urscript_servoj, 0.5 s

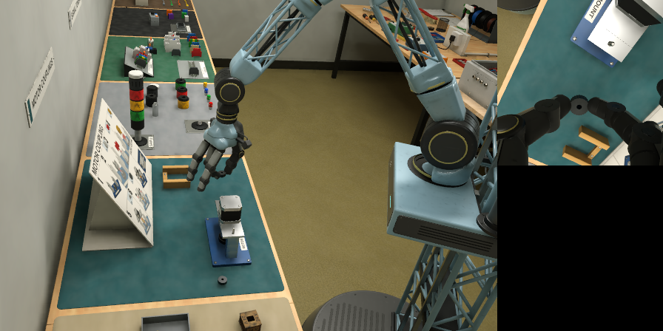R joints 11 35 20 113 -19 36 -35, 657 53 153, 0 0 -100, 56 83 0, 19, tips 0 -23 175, 30 99 175, 0 19 178, -30 95 176. Torso joints 536. Camera 350 1156 930, 17 -82 -55, -96 -27 10
servoj([0.1886, 0.6031, 0.3462, 1.9764, -0.3345, 0.6210, -0.6053])
rq_move(223)
set_thumb([0.000, -0.023, 0.175])
set_index([0.030, 0.099, 0.175])
set_middle([0.000, 0.019, 0.178])
set_ring([-0.030, 0.095, 0.176])
set_torso([0.536])

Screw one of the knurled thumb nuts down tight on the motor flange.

servoj([0.0574, 0.5809, 0.3360, 2.0441, -0.3386, 0.5746, -0.4689])
rq_move(248)
set_thumb([0.000, -0.015, 0.173])
set_index([0.030, 0.098, 0.175])
set_middle([0.000, 0.005, 0.172])
